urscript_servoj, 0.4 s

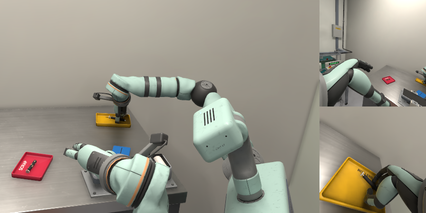R joints 137 84 -111 82 -145 125 -115, 609 -474 912, 0 0 -100, 0 -100 0, 9, tips 14 24 90, 15 55 92, 5 36 62. L joints 71 96 19 103 144 -91 93, 458 266 1199, 12 -83 -54, -98 -3 -18, 81, tips 13 10 103, 18 -89 104, 3 -89 105. Torso joints 67. Base. Camera 251 972 1641, 14 -91 -40, -97 -20 12
servoj([2.3937, 1.4661, -1.9336, 1.4391, -2.5254, 2.1826, -2.0125]) # right
rq_move(227) # right
set_thumb([0.014, 0.024, 0.090]) # right
set_index([0.015, 0.055, 0.092]) # right
set_middle([0.005, 0.036, 0.062]) # right
servoj([1.2371, 1.6741, 0.3335, 1.7986, 2.5152, -1.5850, 1.6260]) # left
rq_move(0) # left
set_thumb([0.013, 0.010, 0.103]) # left
set_index([0.018, -0.089, 0.104]) # left
set_middle([0.003, -0.089, 0.105]) # left
set_torso([0.067])
set_base([0.000, 0.000, 0.0000])

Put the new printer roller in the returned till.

rq_move(253) # right
set_thumb([0.014, 0.029, 0.090]) # right
set_index([0.015, 0.048, 0.092]) # right
servoj([1.2377, 1.6743, 0.3324, 1.7983, 2.5153, -1.5846, 1.6256]) # left
set_base([0.000, 0.000, -0.0001])
